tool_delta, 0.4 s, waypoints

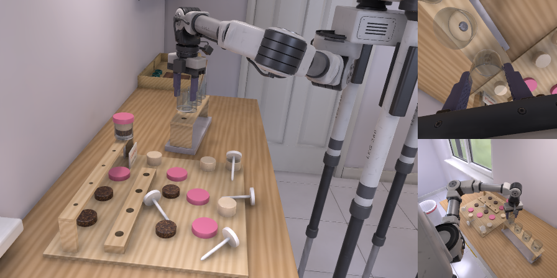R -50 331 1037, 0 100 0, 83 0 -56, 51. Base. Camera 515, 3 42 91, 100 -7 0

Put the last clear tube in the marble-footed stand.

R500500504500500500494 B500500500
